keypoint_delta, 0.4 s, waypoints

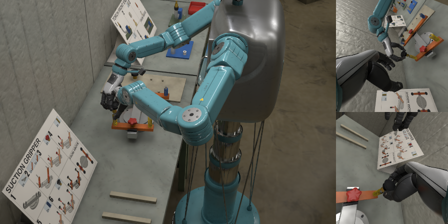R -214 1148 1462, -1 100 -1, -65 -1 -76, 28, tips 16 24 124, 24 67 125, 6 67 126. L -188 1045 1302, -42 91 6, 19 15 -97, 52, tips 16 -13 125, 24 -80 125, 6 -80 125. Base. Camera 2167, 1 63 78, 100 -1 0

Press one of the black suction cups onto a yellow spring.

R500506500493500491512500513t501512497i499493498m500495498 L500500500501501496499499504t500500500i500499500m500500500
